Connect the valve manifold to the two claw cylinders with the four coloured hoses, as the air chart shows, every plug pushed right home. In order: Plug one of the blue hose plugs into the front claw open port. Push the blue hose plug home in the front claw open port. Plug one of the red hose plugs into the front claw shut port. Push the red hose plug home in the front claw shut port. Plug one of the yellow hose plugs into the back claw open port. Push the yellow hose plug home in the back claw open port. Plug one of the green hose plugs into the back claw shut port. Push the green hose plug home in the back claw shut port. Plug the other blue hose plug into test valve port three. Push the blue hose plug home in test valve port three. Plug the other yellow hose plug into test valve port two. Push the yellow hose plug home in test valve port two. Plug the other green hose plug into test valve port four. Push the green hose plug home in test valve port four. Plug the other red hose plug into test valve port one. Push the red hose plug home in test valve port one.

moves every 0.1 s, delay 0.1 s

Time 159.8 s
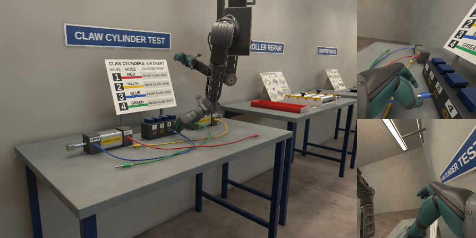C512 R510506688511542410429440464096t515488623i521606624m504606625r487607622e595536777 L500590596450574545567501574016t515475624i515432625m506456574r490460566e548474562

L504498496
hold
hold
hold
hold
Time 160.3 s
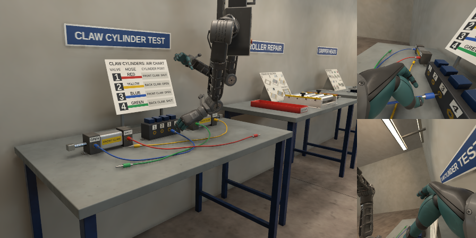C512 R510506688511542410429440464096t515488623i521606624m504606625r487607622e595536777 L501589594450574545567501574016t515475624i515432625m506456574r490460566e547472561

hold
L495505505502503502500
L490509510504506504500
L487511512505507505500
L488511510505507505500
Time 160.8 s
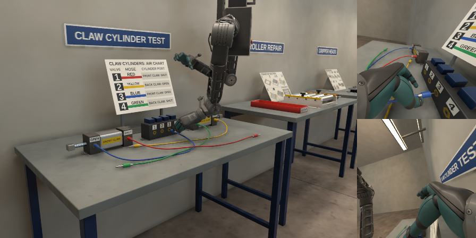C512 R510506688511542410429440464096t515488623i521606624m504606625r487607622e595536777 L499591597450570550571501570016t515475624i515432625m506456574r490460566e548475562

L491511507
L495510505501502501500
L498506503
hold
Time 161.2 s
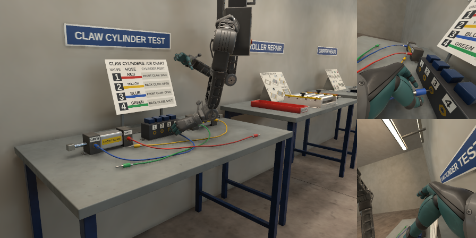C512 R510506688511542410429440463096t515488623i521606624m504606625r487607622e595536777 L495596600450566556575501566016t515475624i515432625m506456574r490460566e551482563

hold
Lt500496500i500505500
hold
Lt500496500i500505500
Lt500497500i500505500
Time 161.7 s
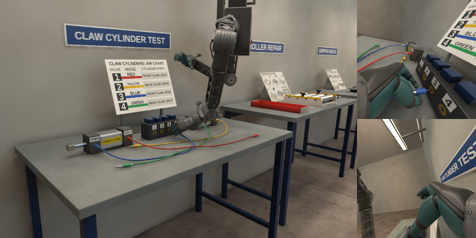C512 R510506688511542410429440464096t515488623i521606624m504606625r487607622e595536777 L495596600450567556575501566011t515471624i515436625m506456574r490460566e551482563

Lt500497500i500505500
Lt500497500i501505500
Lt500496500i501505500
Lt500497499i501505498
